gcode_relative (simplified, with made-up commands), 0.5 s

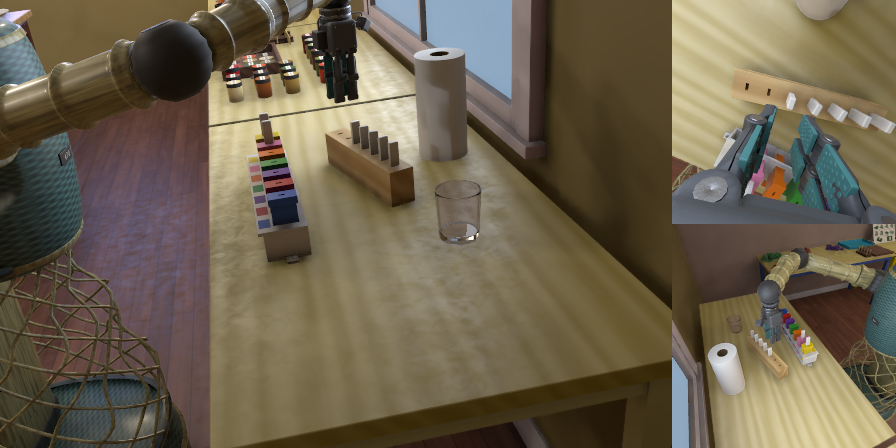R 793 50 195, -2 0 -100, 37 -93 0, 29. Camera 802 -1383 604, -3 89 -45, 99 -2 -11

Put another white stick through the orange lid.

G91 G1 X29.1 Y7.2 Z-29.9 A0.1 B-0.1 C2.4 S28.8
